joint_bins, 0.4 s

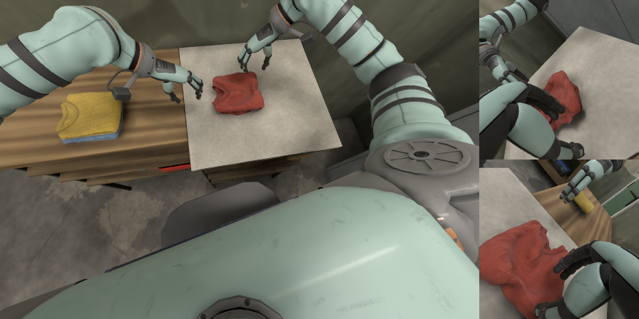R joints 51 59 -26 96 125 -97 -16, 510 -233 91, 0 -3 -100, 15 99 -3, 44, tips 13 11 105, 17 67 105, 3 68 105. L joints 79 45 -63 102 117 -65 -10, 458 -10 99, -1 -8 -100, 6 99 -8, 44, tips 13 -11 105, 18 -68 106, 4 -68 105. Torso joints 204. Base. Head -20 63. Camera 138 -23 475, 26 -16 -95, -34 -94 6

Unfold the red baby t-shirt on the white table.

152 118 108 123 119 119 149 141 128 128 128 128 128 128 128 128 128 115 121 135 124 128 139 108 139 128 128 128 128 128 128 128 128 128 128 128 128 128 128 128
